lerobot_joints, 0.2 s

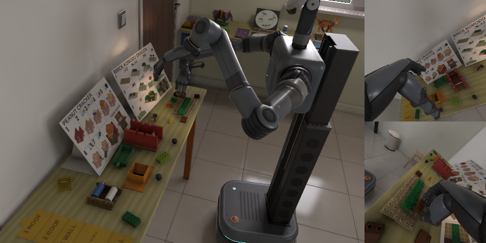R joints 26 63 -34 99 98 -61 -58, 539 -250 55, 5 3 -100, 20 98 4, 24, tips 16 27 123, 26 69 125, 6 67 124, -13 42 57. L joints 51 74 -17 124 72 -98 51, 543 246 423, 0 0 -100, -100 0 0, 96, tips 17 13 122, 29 -106 123, 6 -107 125, -18 -107 121. Torso joints 656. Camera 424 1286 977, 5 -81 -59, -99 -12 7
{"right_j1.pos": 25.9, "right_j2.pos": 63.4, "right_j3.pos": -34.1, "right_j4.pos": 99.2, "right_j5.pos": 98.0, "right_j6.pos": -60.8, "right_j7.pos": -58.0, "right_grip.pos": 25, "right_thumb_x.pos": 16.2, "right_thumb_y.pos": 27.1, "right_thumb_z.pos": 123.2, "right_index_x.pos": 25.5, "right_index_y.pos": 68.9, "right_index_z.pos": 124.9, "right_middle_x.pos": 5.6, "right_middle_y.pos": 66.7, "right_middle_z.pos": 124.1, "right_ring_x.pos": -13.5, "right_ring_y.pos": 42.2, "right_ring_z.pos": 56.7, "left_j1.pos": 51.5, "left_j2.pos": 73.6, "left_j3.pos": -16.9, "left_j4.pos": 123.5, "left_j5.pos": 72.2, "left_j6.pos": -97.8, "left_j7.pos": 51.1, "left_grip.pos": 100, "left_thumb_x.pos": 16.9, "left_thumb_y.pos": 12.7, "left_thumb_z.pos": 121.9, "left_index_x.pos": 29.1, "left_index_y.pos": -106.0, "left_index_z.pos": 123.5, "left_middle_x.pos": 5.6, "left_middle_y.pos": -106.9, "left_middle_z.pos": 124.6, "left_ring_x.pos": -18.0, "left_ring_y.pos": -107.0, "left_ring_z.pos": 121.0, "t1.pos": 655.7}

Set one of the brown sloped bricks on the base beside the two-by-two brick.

{"right_j1.pos": 26.2, "right_j2.pos": 62.9, "right_j3.pos": -34.1, "right_j4.pos": 98.2, "right_j5.pos": 98.5, "right_j6.pos": -61.5, "right_j7.pos": -58.4, "right_grip.pos": 10, "right_thumb_x.pos": 19.9, "right_thumb_y.pos": 52.9, "right_thumb_z.pos": 114.4, "right_index_x.pos": 24.6, "right_index_y.pos": 53.3, "right_index_z.pos": 120.7, "right_middle_x.pos": 5.6, "right_middle_y.pos": 54.0, "right_middle_z.pos": 119.4, "right_ring_x.pos": -13.3, "right_ring_y.pos": 41.4, "right_ring_z.pos": 57.2, "left_j1.pos": 51.5, "left_j2.pos": 73.5, "left_j3.pos": -16.9, "left_j4.pos": 123.5, "left_j5.pos": 72.2, "left_j6.pos": -97.8, "left_j7.pos": 51.2, "left_grip.pos": 100, "left_thumb_x.pos": 16.9, "left_thumb_y.pos": 12.7, "left_thumb_z.pos": 121.9, "left_index_x.pos": 29.1, "left_index_y.pos": -106.0, "left_index_z.pos": 123.5, "left_middle_x.pos": 5.6, "left_middle_y.pos": -106.9, "left_middle_z.pos": 124.6, "left_ring_x.pos": -18.0, "left_ring_y.pos": -107.0, "left_ring_z.pos": 121.0, "t1.pos": 655.6}
